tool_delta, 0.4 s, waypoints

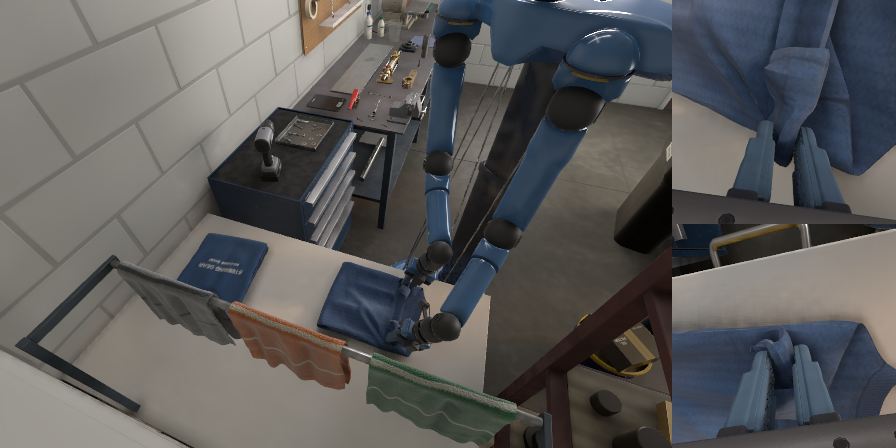R 244 1036 655, -29 95 11, 89 31 -34, 20. L 166 1030 441, -51 84 20, 78 55 -30, 20. Base. Camera 1902, -1 74 68, 100 2 0

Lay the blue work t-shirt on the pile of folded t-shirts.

R500519493489500499507 L500516487495500500506 B500500500
